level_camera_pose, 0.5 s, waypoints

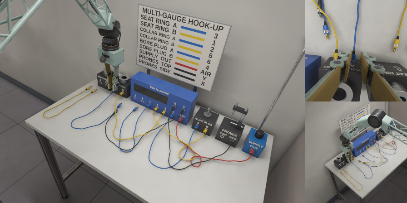R -186 678 994, 0 100 0, -84 0 55, 22. Base. Camera 754, 5 62 79, 100 -8 0
R454670499500600500416500555022 B500500500

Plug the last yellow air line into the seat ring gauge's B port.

R424667508500600500417500556026
